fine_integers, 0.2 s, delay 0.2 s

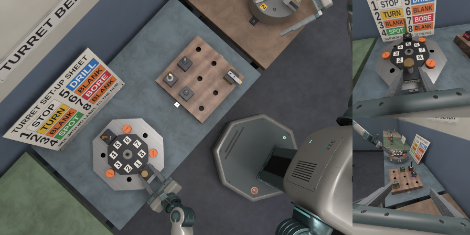R 464 -384 287, 47 67 -57, 82 -57 0, 128. L 575 347 92, 73 -15 -66, -20 -98 1, 48. Camera 555 159 1221, 3 -6 -100, -86 -51 1
46395,-38416,28685,-21825,-11333,-11368,12800,57512,34676,9229,27716,-2763,12512,4765

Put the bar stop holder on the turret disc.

46396,-38473,28649,-21813,-11318,-11371,12800,57536,34603,9139,27721,-2760,12499,6064
